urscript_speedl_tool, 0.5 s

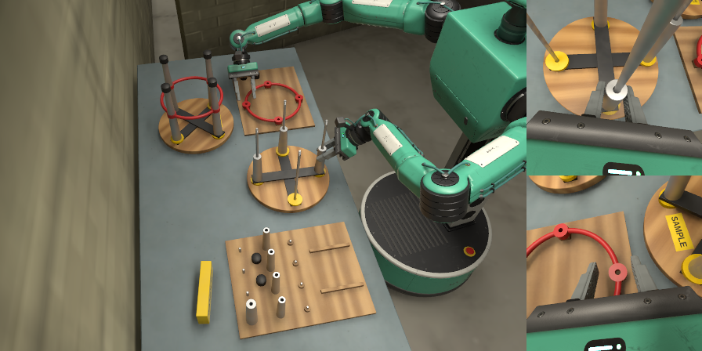R -62 1115 1258, 14 71 -69, -98 1 -19, 49. L 189 1064 926, -71 71 6, 8 0 100, 28. Base. Camera 1172, 0 79 62, 100 0 0

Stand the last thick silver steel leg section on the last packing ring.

speedl(in_tool([0.000, 0.000, 0.000, 0.00, 0.00, 0.00]), a=5) # right
rq_move(141) # right
speedl(in_tool([0.009, -0.001, -0.024, 0.01, 0.00, -0.02]), a=5) # left
rq_move(149) # left
set_base([0.000, 0.000, 0.000])
